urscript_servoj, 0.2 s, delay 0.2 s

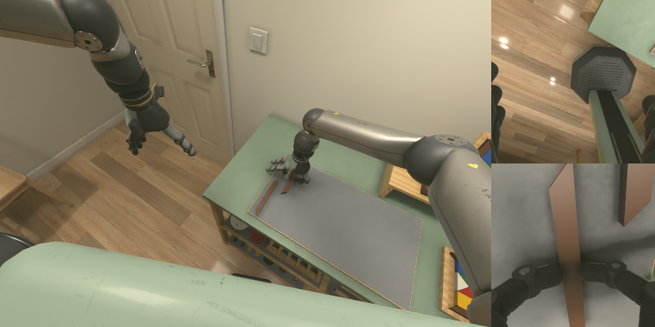R joints 74 16 -100 67 -70 -8 74, 576 -102 23, 0 1 -100, 40 92 1, 12, tips 0 -17 129, 23 102 129, 0 12 131, -23 103 129. L joints -31 134 33 128 -61 25 -111, 426 289 321, 0 0 -100, 0 -100 0, 126, tips 0 76 145, 23 -74 147, 0 -74 147, -23 -74 147. Torso joints 867. Base. Camera 127 14 733, 57 10 -82, 17 -99 0
servoj([1.2935, 0.2877, -1.7501, 1.1676, -1.2186, -0.1456, 1.2922]) # right
rq_move(231) # right
set_thumb([0.000, -0.017, 0.129]) # right
set_index([0.023, 0.102, 0.129]) # right
set_middle([0.000, 0.012, 0.131]) # right
set_ring([-0.023, 0.103, 0.129]) # right
servoj([-0.5374, 2.3414, 0.5778, 2.2314, -1.0650, 0.4278, -1.9451]) # left
rq_move(0) # left
set_thumb([0.000, 0.076, 0.145]) # left
set_index([0.023, -0.074, 0.147]) # left
set_middle([0.000, -0.074, 0.147]) # left
set_ring([-0.023, -0.074, 0.147]) # left
set_torso([0.867])
set_base([0.000, 0.000, 0.0000])

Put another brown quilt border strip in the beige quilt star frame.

servoj([1.3091, 0.3012, -1.7373, 1.1987, -1.2419, -0.1460, 1.3084]) # right
rq_move(255) # right
set_thumb([0.000, -0.013, 0.128]) # right
set_index([0.023, 0.092, 0.138]) # right
set_middle([0.000, 0.008, 0.127]) # right
set_ring([-0.023, 0.092, 0.138]) # right
set_base([0.000, 0.000, 0.0002])
